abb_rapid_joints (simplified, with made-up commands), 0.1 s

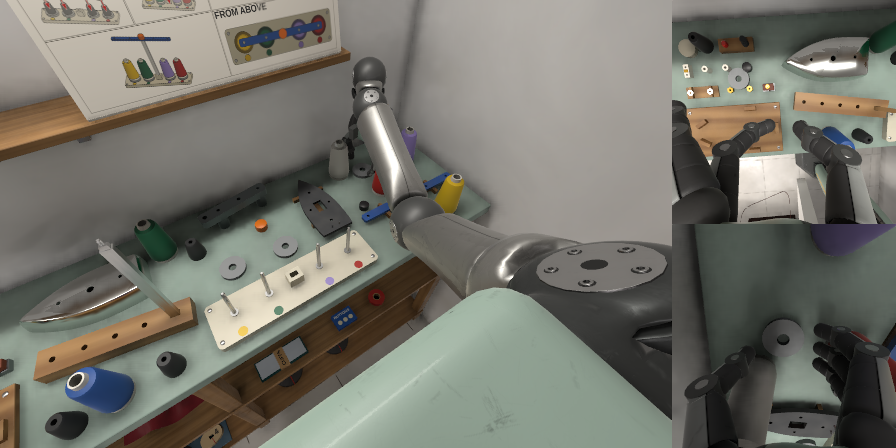R joints 44 18 8 66 16 -114 131, 639 -464 41, -2 -1 -100, -96 -27 3, 68, tips 0 -43 145, 23 42 147, 0 42 147, -23 42 147. L joints 145 69 -130 123 -77 9 -137, 490 359 213, 30 -4 -95, -14 -99 0, 20, tips 0 19 145, 23 -102 129, 0 -18 147, -23 -102 129. Torso joints 670. Base. Camera 119 -40 590, 53 -34 -78, -54 -84 0
T_ROB_R: MoveAbsJ [43.8,18.0,8.2,65.8,15.8,-113.9,131.3], v10, fine, tool0;
T_ROB_R: g_MoveTo 67.6;
T_ROB_R: Set_thumb [0.0,-43.4,144.9];
T_ROB_R: Set_index [23.0,41.9,146.5];
T_ROB_R: Set_middle [0.0,41.9,146.5];
T_ROB_R: Set_ring [-23.0,41.8,146.5];
T_ROB_L: MoveAbsJ [144.6,68.6,-130.5,122.9,-76.8,9.2,-136.9], v10, fine, tool0;
T_ROB_L: g_MoveTo 19.6;
T_ROB_L: Set_thumb [0.0,19.4,145.2];
T_ROB_L: Set_index [23.0,-102.2,129.3];
T_ROB_L: Set_middle [0.0,-17.8,146.6];
T_ROB_L: Set_ring [-23.0,-102.1,129.3];
Set_torso [669.7];
Set_base [0.0,0.0,0.0];

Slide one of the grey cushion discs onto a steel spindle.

T_ROB_R: MoveAbsJ [43.5,17.9,8.4,65.6,15.9,-113.4,131.1], v20, fine, tool0;
T_ROB_R: g_MoveTo 68.1;
T_ROB_R: Set_thumb [0.0,-44.3,144.9];
T_ROB_R: Set_index [23.0,42.2,146.5];
T_ROB_R: Set_middle [0.0,42.2,146.5];
T_ROB_R: Set_ring [-23.0,42.2,146.5];
T_ROB_L: g_MoveTo 19.9;
T_ROB_L: Set_thumb [0.0,19.3,145.3];
T_ROB_L: Set_index [23.0,-102.1,129.2];
T_ROB_L: Set_middle [0.0,-18.2,146.4];
T_ROB_L: Set_ring [-23.0,-101.6,129.9];
Set_base [-0.1,-0.2,0.0];
